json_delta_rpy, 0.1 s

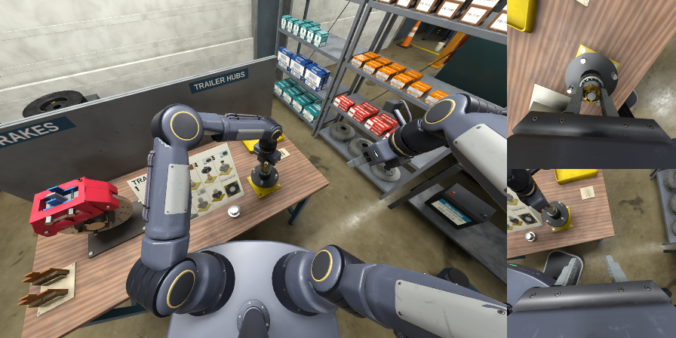R 350 -317 384, 33 14 -93, 38 -93 0, 54. L 498 -56 152, 0 0 -100, -65 -76 0, 32. Base. Head 0 55. Camera 44 -1 779, 57 0 -82, 0 -100 0

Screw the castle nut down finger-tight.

{"left": {"rotation": {"roll": 0.0, "pitch": 0.0, "yaw": 3.2}, "grip": 0.41}}
